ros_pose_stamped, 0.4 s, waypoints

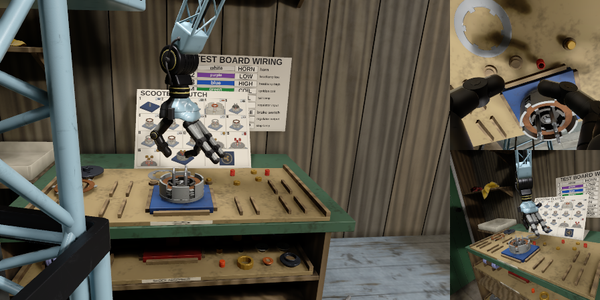R 642 -24 106, 1 0 -100, -12 -99 0, 42, tips 0 -39 163, 30 123 159, 0 26 160, -30 123 158. Camera -281 -303 405, 95 15 -28, 16 -99 4
pose: {position: {x: 0.6420, y: -0.0245, z: 0.1059}, orientation: {x: 0.998, y: -0.058, z: 0.003, w: 0.001}}
gripper: {position: 0.0416}
thumb: {thumb_x: 0.0000, thumb_y: -0.0387, thumb_z: 0.1632}
index: {index_x: 0.0303, index_y: 0.1229, index_z: 0.1587}
middle: {middle_x: 0.0000, middle_y: 0.0261, middle_z: 0.1602}
ring: {ring_x: -0.0303, ring_y: 0.1232, ring_z: 0.1584}

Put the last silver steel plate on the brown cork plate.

pose: {position: {x: 0.6945, y: -0.0058, z: 0.0959}, orientation: {x: 0.996, y: 0.092, z: 0.004, w: 0.003}}
gripper: {position: 0.0282}
thumb: {thumb_x: 0.0000, thumb_y: -0.0274, thumb_z: 0.1580}
index: {index_x: 0.0303, index_y: 0.1243, index_z: 0.1578}
middle: {middle_x: 0.0000, middle_y: 0.0219, middle_z: 0.1596}
ring: {ring_x: -0.0303, ring_y: 0.1245, ring_z: 0.1572}
